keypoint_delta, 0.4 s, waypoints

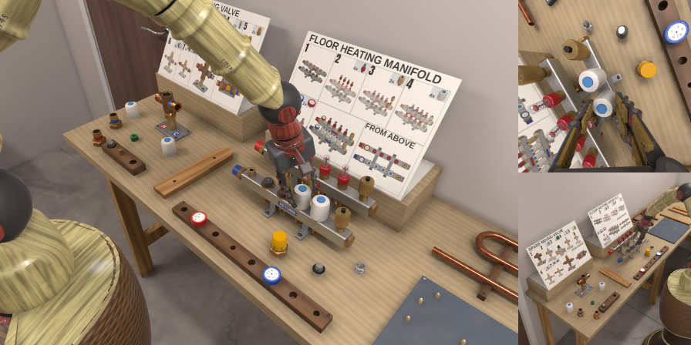R 100 639 680, 22 96 16, -89 27 -36, 45. Base. Camera 760, 0 65 76, 100 0 0

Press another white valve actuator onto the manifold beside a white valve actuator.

R502496499490504497507498504
